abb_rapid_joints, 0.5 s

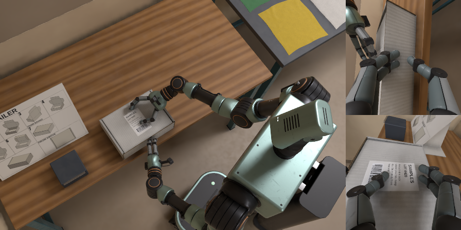R joints 21 -7 57 58 -60 -12, 595 13 905, 35 81 -47, 93 -28 21, 59, tips 0 -38 145, 12 38 147, -12 39 146. L joints -11 -1 82 74 -47 -80, 461 62 852, 58 -71 -40, -45 14 -88, 14, tips 0 16 145, 12 -15 147, -12 -15 146. Torso joints 851. Base. Camera 160 475 2476, 18 -33 -93, -79 -61 6
T_ROB_R: MoveAbsJ [20.6,-6.9,56.9,57.7,-60.0,-12.5], vmax, fine, tool0;
T_ROB_R: g_MoveTo 58.8;
T_ROB_R: Set_thumb [0.0,-37.7,145.1];
T_ROB_R: Set_index [11.5,37.8,146.7];
T_ROB_R: Set_middle [-11.5,38.6,146.4];
T_ROB_L: MoveAbsJ [-11.2,-1.4,81.8,73.6,-47.1,-79.6], vmax, fine, tool0;
T_ROB_L: g_MoveTo 13.8;
T_ROB_L: Set_thumb [0.0,16.2,145.4];
T_ROB_L: Set_index [11.5,-14.9,146.6];
T_ROB_L: Set_middle [-11.5,-14.5,146.3];
Set_torso [851.0];
Set_base [0.0,0.0,0.0];

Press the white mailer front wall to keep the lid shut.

T_ROB_R: MoveAbsJ [17.1,-7.4,60.4,57.8,-60.4,-13.0], vmax, fine, tool0;
T_ROB_R: g_MoveTo 65.7;
T_ROB_R: Set_thumb [0.0,-44.3,145.6];
T_ROB_R: Set_index [11.5,38.0,146.9];
T_ROB_L: MoveAbsJ [-11.1,-1.4,81.8,73.5,-47.1,-79.5], vmax, fine, tool0;
T_ROB_L: g_MoveTo 14.0;
T_ROB_L: Set_thumb [0.0,16.6,145.2];
T_ROB_L: Set_index [11.5,-14.4,146.7];
T_ROB_L: Set_middle [-11.5,-15.4,146.5];
Set_base [-0.1,0.0,0.0];
